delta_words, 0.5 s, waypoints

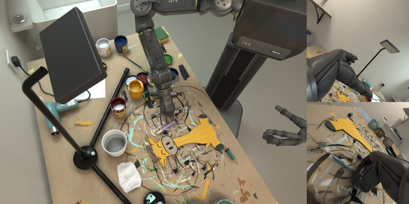R 113 913 466, 0 100 0, 33 0 -94, 0, tips 14 31 90, 16 45 92, 5 37 57, -8 33 51, -18 33 46. L 358 521 247, -83 9 56, 56 11 82, 81, tips 13 10 103, 18 -89 104, 3 -89 105, -11 -90 102, -24 -88 86. Camera 917, 4 87 49, 100 -4 0

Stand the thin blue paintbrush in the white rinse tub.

R up 32 open 1t501502499i501496498m500501497r500501499l500501499 L right 0 tipaway 0
